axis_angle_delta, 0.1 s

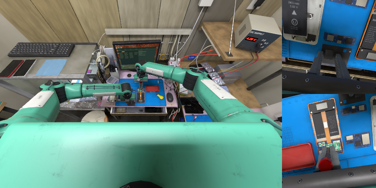R 598 2 61, -25 1 -97, 2 100 1, 6. L 464 103 23, 0 0 -100, 0 -100 0, 29. Base. Head 0 60. Camera 123 1 765, 49 0 -87, 0 -100 0

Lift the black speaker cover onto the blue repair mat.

right position: 0.0 0.0 0.0; gripper: 0.0
left position: 0.1 -0.3 1.3; rotation: 0.00 0.01 1.00 6.6
base: 0.0 0.0 0.0
